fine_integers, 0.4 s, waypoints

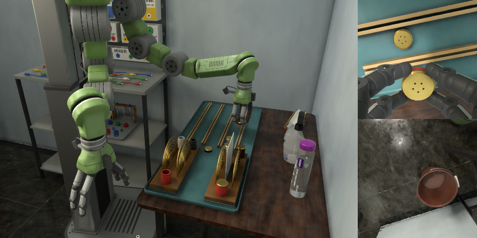R 202 -536 155, 0 0 -100, 48 88 0, 126, tips 18 -74 147, 18 74 147, -18 74 147, -18 -74 147. L 586 58 101, 1 1 -100, 38 92 1, 13, tips 19 15 146, 18 -14 146, -18 -18 146, -18 19 147. Base. Camera 511 -1138 698, -14 88 -45, 99 16 -1
20179,-53573,15460,-7788,-30391,-53,12610,1844,-7384,14667,1842,7367,14672,-1842,7368,14672,-1842,-7366,14673,58612,5751,10073,6117,30764,118,1316,1883,1541,14562,1842,-1375,14580,-1842,-1770,14603,-1842,1917,14669,0,0,0

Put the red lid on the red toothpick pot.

20172,-53569,15453,-7788,-30393,-64,12610,1844,-7381,14668,1842,7362,14674,-1842,7362,14675,-1842,-7362,14675,54257,-2961,12042,8027,30407,-36,0,1788,1241,14462,1842,-786,14387,-1842,-1000,14332,-1842,923,14373,0,10,-4
